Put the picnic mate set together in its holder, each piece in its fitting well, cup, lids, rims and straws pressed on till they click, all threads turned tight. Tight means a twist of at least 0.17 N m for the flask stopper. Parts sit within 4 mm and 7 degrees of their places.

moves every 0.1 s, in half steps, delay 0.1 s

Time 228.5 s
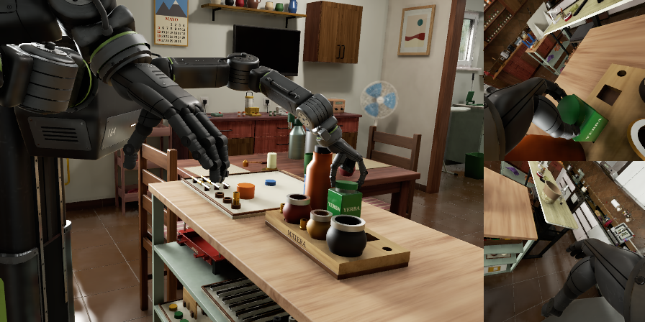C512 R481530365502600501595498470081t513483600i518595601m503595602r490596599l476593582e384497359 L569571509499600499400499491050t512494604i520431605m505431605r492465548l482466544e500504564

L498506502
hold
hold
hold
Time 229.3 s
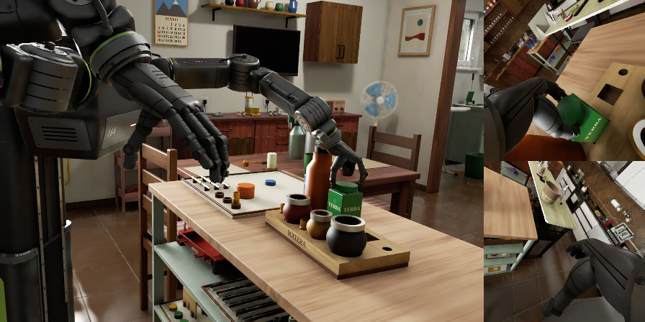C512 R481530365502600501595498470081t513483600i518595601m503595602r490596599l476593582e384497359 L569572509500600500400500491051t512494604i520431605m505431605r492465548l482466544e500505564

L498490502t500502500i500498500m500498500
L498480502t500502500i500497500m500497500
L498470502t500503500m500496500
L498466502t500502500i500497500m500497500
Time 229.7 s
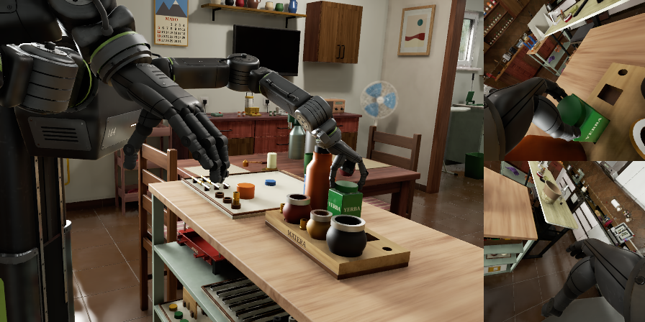C512 R481530365502600501595499470081t513483600i518595601m503595602r490596599l476593582e384497359 L569571509500600500400500492055t512497604i520429605m505428605r492466548l482466544e500504564

L498474502t501500500m500498500r500500502l500500501
L498484502i500498500r500501503
Lt500498500r500501503l500501504
Lt500499500r500500505
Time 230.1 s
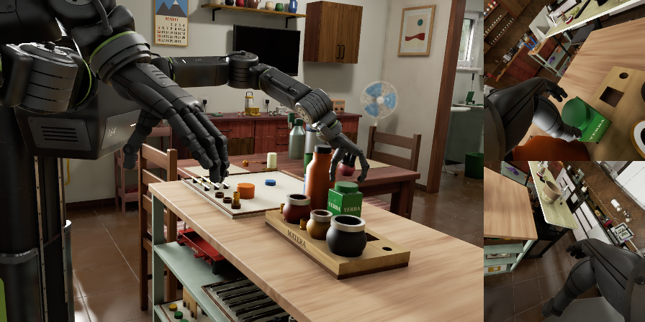C512 R481530365502600501595498470081t513483600i518595601m503595602r490596599l476593582e384497359 L569567509500600500400500492059t513498604i520425605m505425605r492466550l482466545e499503565

hold
hold
Lt500494500i500505500m500506500r500500502l500500503
Lt500488500i500511500m500511500
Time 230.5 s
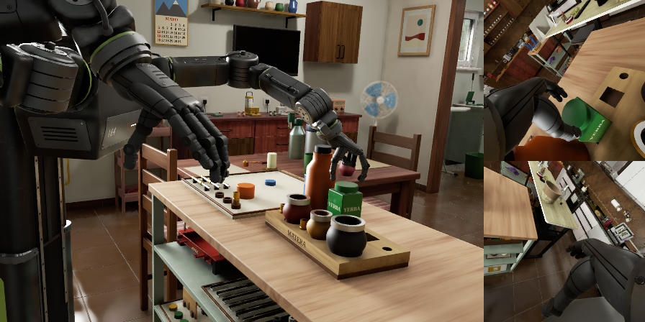C512 R481530365502600501595498470081t513483600i518595601m503595602r490596599l476593582e384497359 L569566509500600500400500492059t512497604i520425605m505425605r492466554l482467548e499503565

Lt500488500i500512500m500512500
Lt500489500i500512500m500511500
Lt500495500i500505500m500505500
Li500504500m500504500
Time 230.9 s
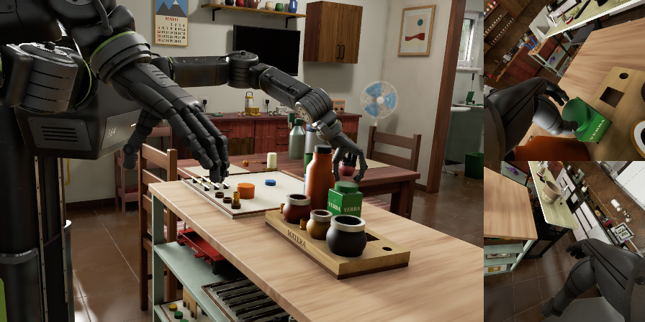C512 R481530365502600501595498470081t513483600i518595601m503595602r490596599l476593582e384497359 L569566509500600500400500492033t513484604i520439605m505439605r492466555l482467550e499503565

Lt500497500i500502500
Lt500498500l501500499
Lt501492499i499505499m500504499r500500499l501500498
Lt500499500i500501500m500501500r499500500l501500500
L496500502i500499500m500499500
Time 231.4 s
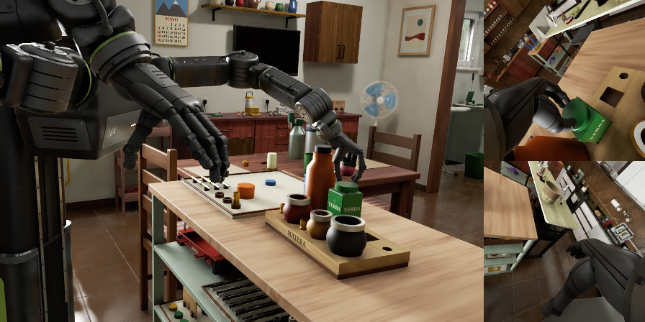C512 R481530365502600501595498470081t513483600i518595601m503595602r490596599l476593582e384497359 L569566509500600500400500492023t513479604i520443605m505443605r492466555l482467549e499503565

Lr500500501l500500501
L496500500t500501500i500499500m500499500
hold
L496500500
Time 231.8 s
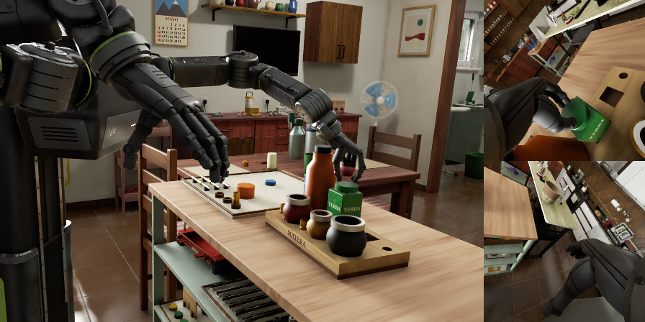C512 R481530365502600501595498470081t513483600i518595601m503595602r490596599l476593582e384497359 L569567509500600500400500492026t513480604i520441605m505441605r492466556l482467550e499503565

hold
L496502502
L496508502
L498512502
L498514502
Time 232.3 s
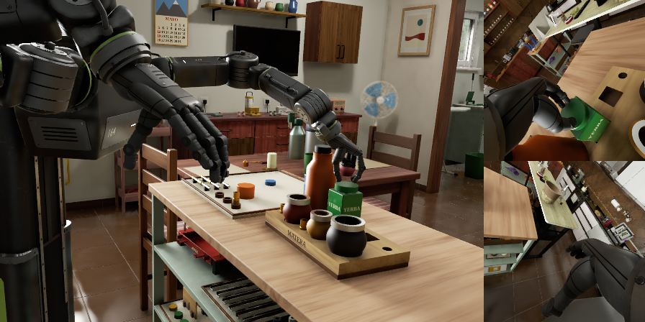C512 R481530365502600501595498470081t513483600i518595601m503595602r490596599l476593582e384497359 L569567509500600500400500492026t513480604i520442605m505441605r492466556l482467550e499503565

L498514502
L498518502
L498522502
L498526502
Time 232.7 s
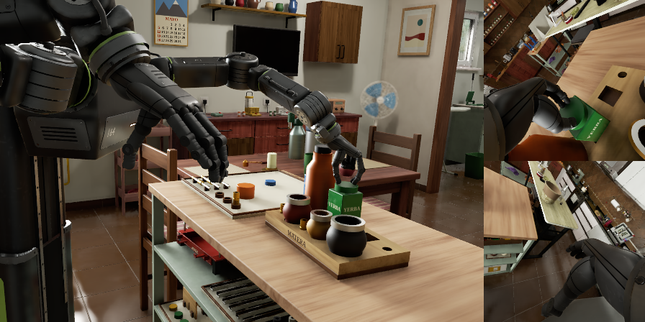C512 R481530365502600501595498470081t513483600i518595601m503595602r490596599l476593582e384497359 L569568509500600500400500492026t513480604i520442605m505441605r492466556l482467550e500504565

L500530502
L500534502500502502500
Lt500499500
L500534504t501493499i500503499m500503499r500500499l500500499
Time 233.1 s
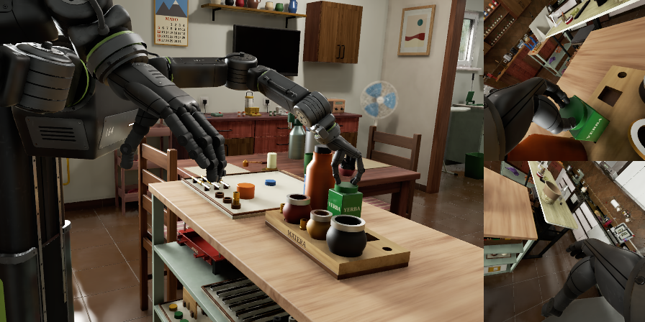C512 R480530365502600501595498470081t513483600i518595601m503595602r490596599l476593582e384497359 L569568509501600499400501492026t512480604i519441605m505441605r492466556l482467550e500504565

Lt501487498i500506499m500506499r500500497l500500498
Lt502484496i500508498m500507498
Ll501500498
Lt502486497r500500498l501500498
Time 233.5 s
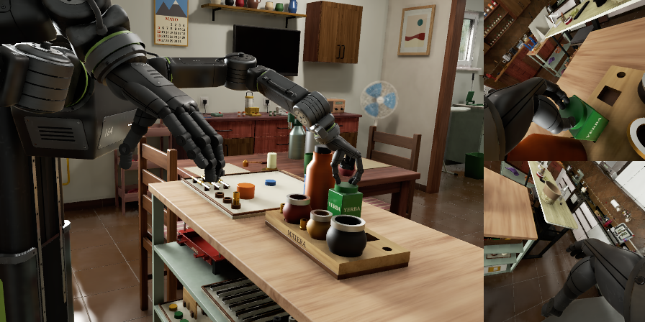C512 R480530365502600501595498470081t513483600i518595601m503595602r490596599l476593582e384497359 L568568509501600499400501493022t512478604i520440605m505446604r492466553l482467549e500505565

L506534504t502488498i499505500r500500498
L508522505t502493500i500499501m500497501
L510502505t501510504i500485504m500484504r500500501l500500501e500490498
L508480505t501527503i501472503m500470503l500500502
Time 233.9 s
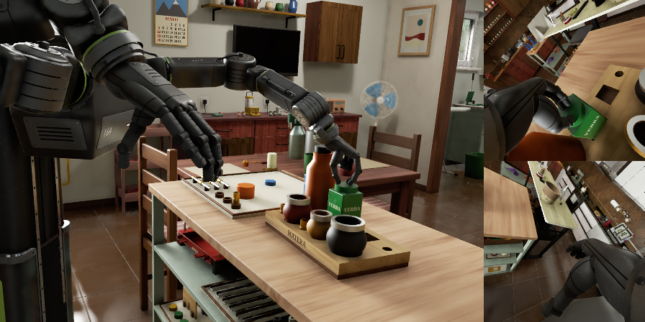C512 R479529365502600501595498470081t513483600i518595601m503595602r490596599l476593582e384497359 L567569508500600499400500493014t512475603i519448604m505448603r492467551l483467547e500505565

L508460505t501533500i502468501m500472502
L500432506t501533496i500469497m500472498r500500502l500500502
L491398507t500515497i500485497m500487499
L476380524500506498500t500505499i499495499m500495499e473444534
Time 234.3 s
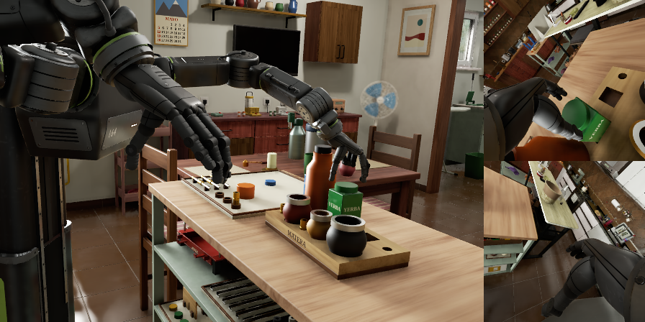C512 R482530365502600501595499470081t513483600i518595601m503595602r490596599l476593582e384497359 L570565509499600500400499493075t513504605i521417606m505417606r492467553l482467549e499502565

L458380547500514500500r499500501l500500501
L440400575500524500500
L422430598500530500500r500500501
L409458613500536500500t500499500
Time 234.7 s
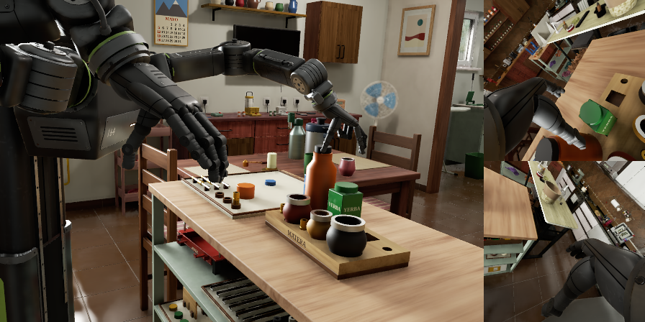C512 R481530365502600501595498470081t513483600i518595601m503595602r490596599l476593582e384496359 L565547514500600500400500498080t513510603i520412605m505412605r492467555l482467550e494494573

L402480623500538500500
L398496624500540502500
L396508624500540502500
L398514622500540502500
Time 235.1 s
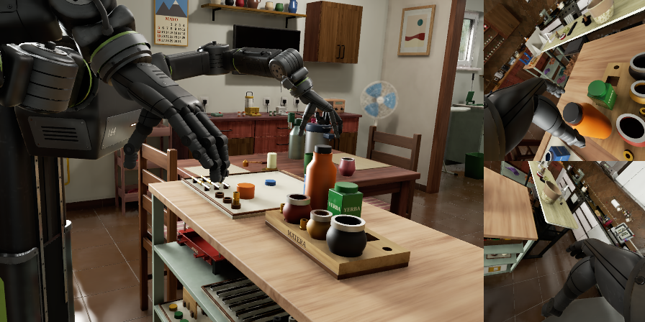C512 R481530366502600501595499470081t513483600i518595601m503595602r490596599l476593582e384496359 L551542531501600500401501517080t513509604i520412605m505412605r492467555l482467550e477497592

L398520622500540500500
L398526622500540500500
L398530622500540500500
L398536622500540502500
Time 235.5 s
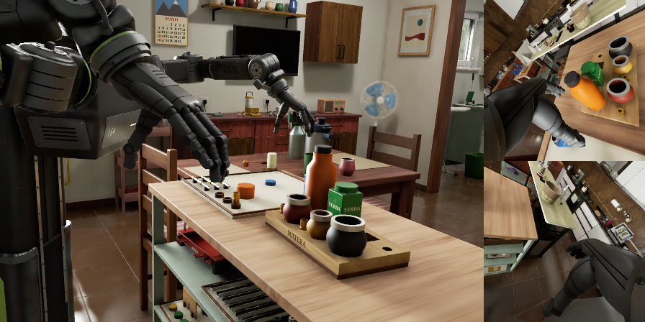C512 R481530366502600501595499470081t513483600i518595601m503595602r490596599l476593582e384497359 L536545550501600500407501537080t513509604i520412605m505412605r492467555l482467550e455505604

L400542620500540502500e368560515
L404554617500538502500
L407566611500536500500
L416584602498534500500
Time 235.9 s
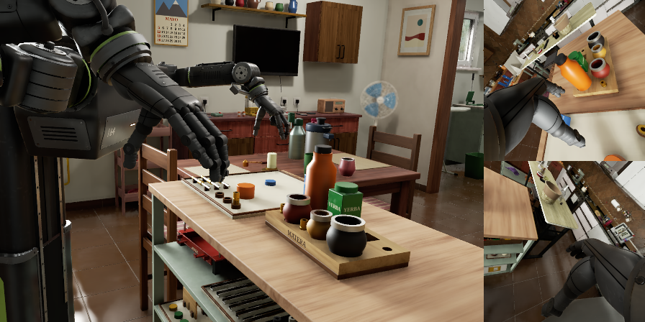C512 R481530366502600501595498470081t513483600i518595601m503595602r490596599l476593582e384497359 L522551568500600500417500555080t513509604i520412605m505412605r492467555l482467550e434514608

L427604586500528500500e425538490
L443620566500522500500
L462632545500514500500
L478628526
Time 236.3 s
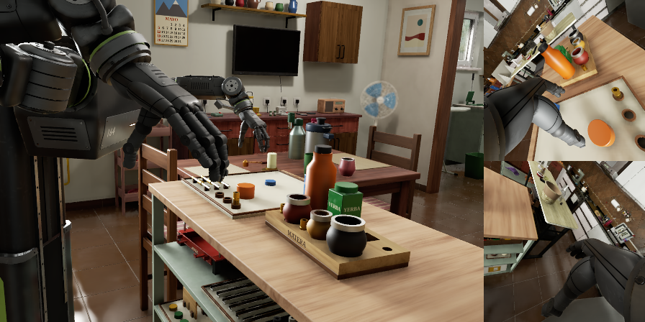C512 R481529366502600501595498470081t513483600i518595601m503595602r490596599l476593582e384497359 L509567583501600499427501569080t513509604i520412605m505412605r492467555l482467550e420521607

L489614513502504500500
L494586505
L496554502
L496528500e512488503
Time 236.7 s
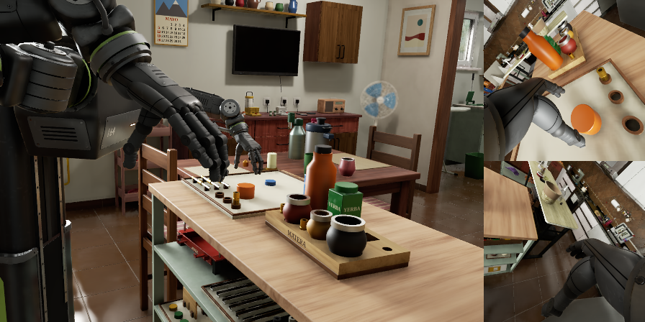C512 R481530366502600501595498470081t513483600i518595601m503595602r490596599l476593582e384497359 L508584586500600499429501570080t513509604i520412605m505412605r492467555l482467550e422521607

L498512500500500500500e508488503
Le506490502
L498502500
hold
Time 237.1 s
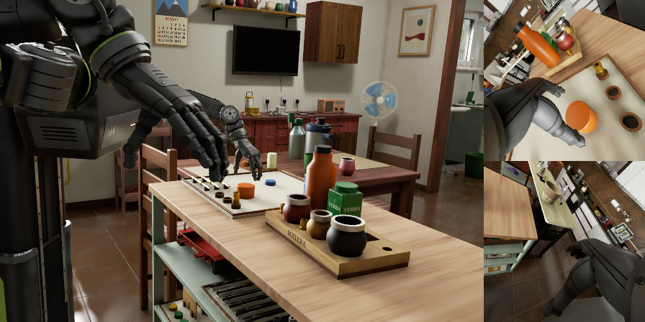C512 R481530366502600501595498470081t513483600i518595601m503595602r490596599l476593582e384497359 L507587586500600499429501570080t513509604i520412605m505412605r492467555l482467550e423519608

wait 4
L500500498
hold
hold
hold
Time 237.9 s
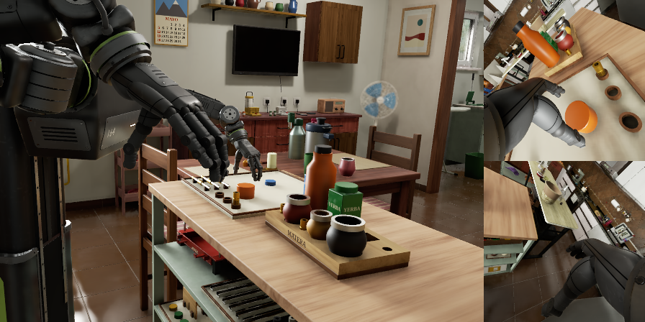C512 R481530366502600501595498470081t513483600i518595601m503595602r490596599l476593582e384497359 L507587585500600499429501570080t513509604i520412605m505412605r492467555l482467550e423519608

hold
L500516498t500491501i500505501m500506500
L500534498502500500500e522484504
L500550498i500505500e534478505
L500552498t500495500i500504500m500505500e536476505
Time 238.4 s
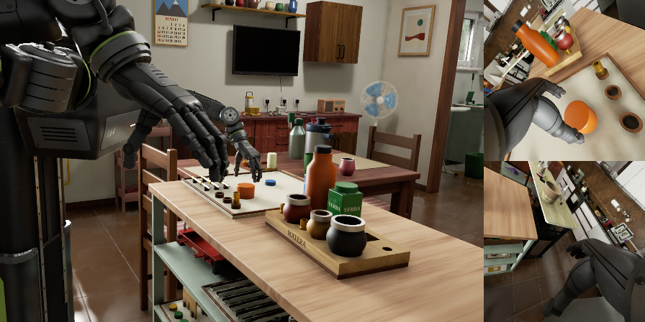C512 R481530366502600501595498470081t513483600i518595601m503595602r490596599l476593582e384497359 L508589585500600500429500570074t513503604i520416606m505416605r492467555l482467550e424519608

L500544498t500495500i500504500m500505500e532484503
L498532500t500495500i500504500m500505500e524488502
L498518500t500494500i500504500m500505500e514490501
L498508500500502500500t500495500i500504500m500505500e512492501
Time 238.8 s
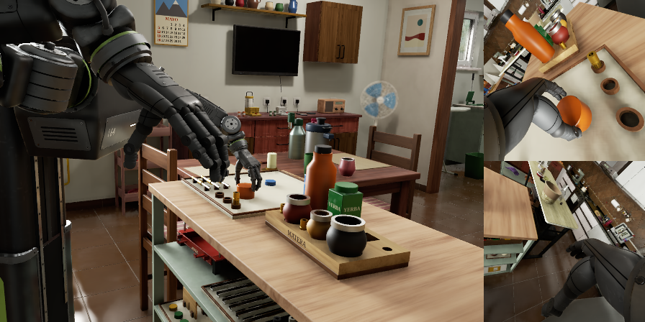C512 R481530366502600501595498470081t513483600i518595601m503595602r490596599l476593582e384497359 L508596585500600500429500570063t513497605i519421606m505422605r492467555l482467550e429516608

L498502500t500495500i500504500m500505500e508494501
Lt500496500i500504500m500505500e508494501
L498500500500502500500t499500500i500499500m500501500
Lt500493500i500501500m500502500l500500499
